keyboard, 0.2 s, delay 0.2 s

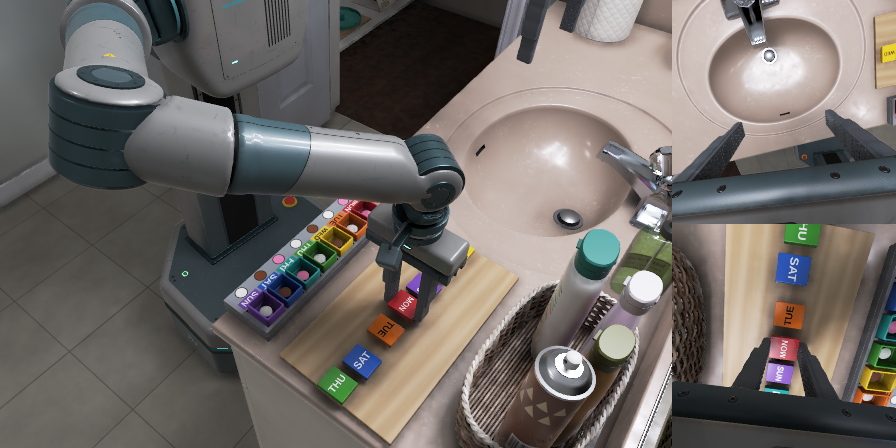R 101 688 468, 0 100 0, -77 0 64, 43. L 355 483 859, 0 100 0, -70 0 -71, 128. Camera 726, 0 74 67, 100 0 0

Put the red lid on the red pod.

R> a11 r17 w40 x6
